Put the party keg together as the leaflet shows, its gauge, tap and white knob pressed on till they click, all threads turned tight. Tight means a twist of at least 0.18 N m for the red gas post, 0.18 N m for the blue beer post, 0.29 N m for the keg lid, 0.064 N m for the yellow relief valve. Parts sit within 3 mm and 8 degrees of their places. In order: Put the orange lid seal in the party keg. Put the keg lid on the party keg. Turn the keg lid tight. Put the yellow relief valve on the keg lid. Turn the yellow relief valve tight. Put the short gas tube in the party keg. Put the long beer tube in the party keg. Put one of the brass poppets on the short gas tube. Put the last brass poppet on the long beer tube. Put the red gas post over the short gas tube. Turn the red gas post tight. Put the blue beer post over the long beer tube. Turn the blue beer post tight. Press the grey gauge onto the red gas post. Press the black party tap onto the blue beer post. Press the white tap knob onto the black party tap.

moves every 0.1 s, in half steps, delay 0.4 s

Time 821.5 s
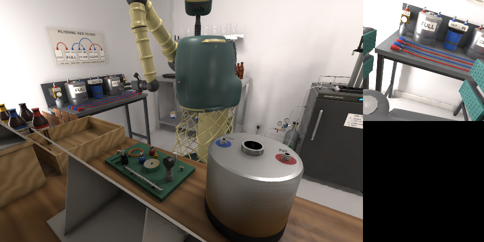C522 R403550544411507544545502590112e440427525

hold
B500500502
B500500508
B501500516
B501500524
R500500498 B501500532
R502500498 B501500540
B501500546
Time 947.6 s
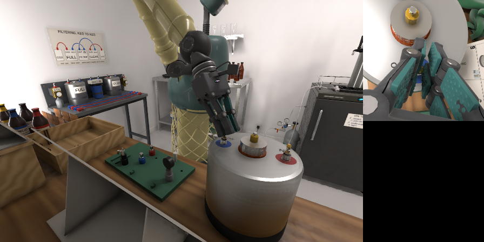C522 R530545348533583454419500442008e451422447

R502488502
R500466502
R485456515502498502500
R454468542502492504500
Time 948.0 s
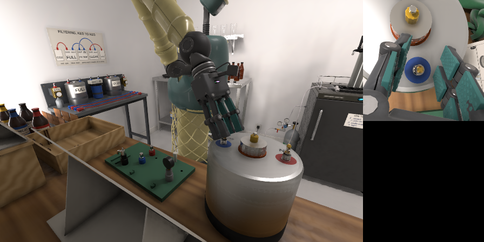C522 R530546348533583455419500441042e450422446

R431488563498486508500e417500554
R421506571493480512500e429494559
R423520571493478516500e443490558
R427528571493480518500e457488556
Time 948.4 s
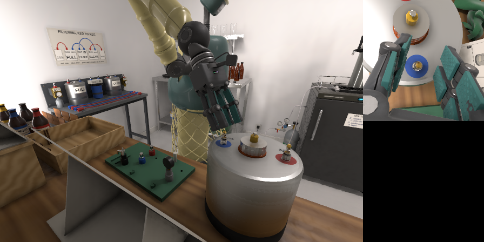C522 R527539351533583456420499440042e445422449

R425532571493480520500e464488554
R423536571497480520500e460496550
R423540571505480522500
R425544569511482525500
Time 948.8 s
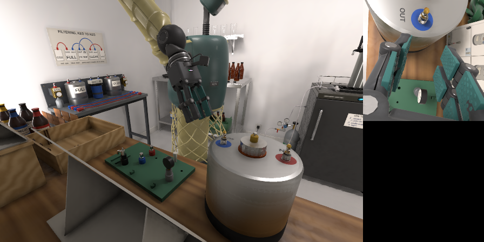C522 R511541365532584456430490429042e430421462

R429548565517482525500e445530522
R435550561523482523500e464524508
R441550557527484523500e480518497
R444552554529484523500e485520487
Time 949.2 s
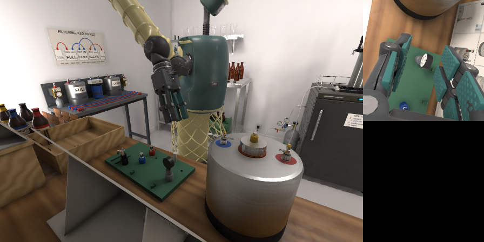C522 R495549381526588460444480420042e420421473

R448556550529484521500e489524475
R450564546529482519500e500524464
R456570538525484519500e510522454
R469572531517486515500e518520451
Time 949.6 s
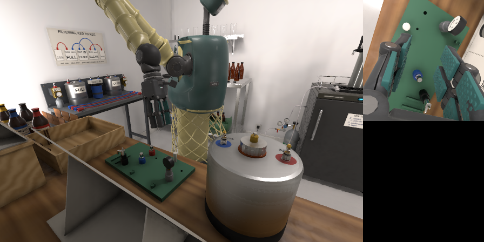C522 R481559393515596478458486410042e411426476

R481564519510490510500e520516453
R492550510
R498530504
hold
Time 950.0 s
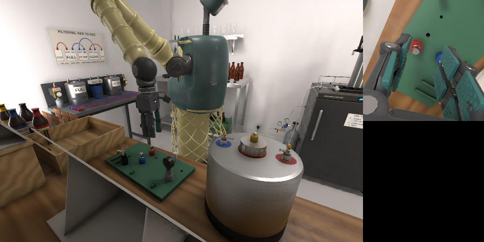C522 R471573402503600497470498405042e409432469

hold
R502498500
hold
R500508500
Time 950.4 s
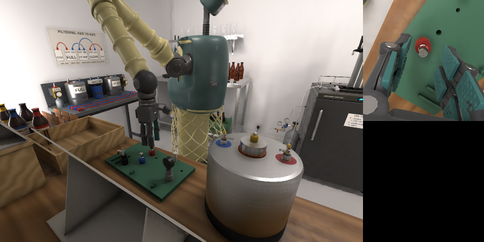C522 R469583404500600500474500404042e412435461

R500524502
R500540502
R500548500
R500544500
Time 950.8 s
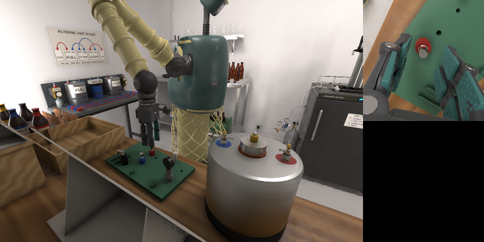C522 R469583404500600500473500404042e413435461

R502534500
R502520500
hold
R500500502
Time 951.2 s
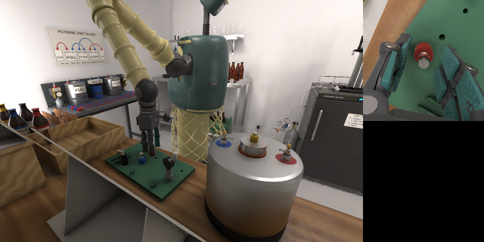C522 R469591404500600500473500404042e414438456

hold
hold
R502500500500500500470
hold
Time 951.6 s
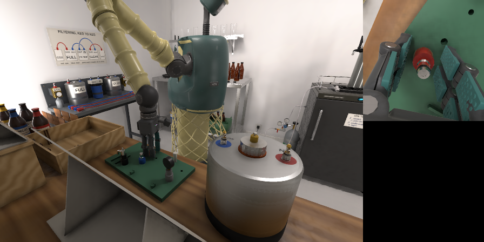C522 R469595404500600500473500404042e416440452

R500498500
R500498500
R502486500500498500500
R504462498500496502500
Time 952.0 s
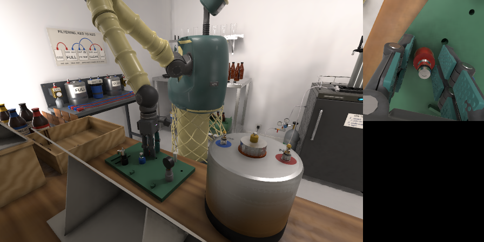C522 R469595404500600500473500404026e416440452

R510432492500486502500
R525410483500468500500e476482545
R539404472500452500500e478490535
R550410462502444500500e485500517
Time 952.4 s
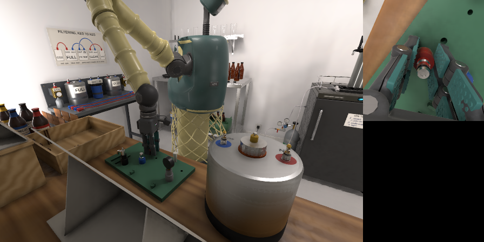C522 R469593404500600500474500403023e415440453

R556420456502440500500
R562426453500438500500
R566432451500438500500
R570438447500440500500
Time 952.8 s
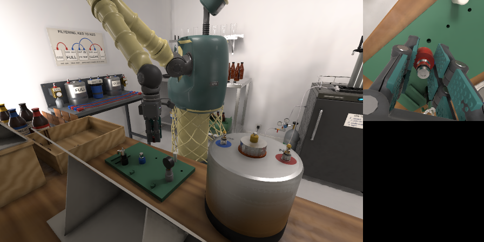C522 R475575400500600499501499400023e411436461

R573442445500440500500e534504459
R573446443500440500500e540504456
R575448443498440500500e542506454
R577452441498440498500e546508452
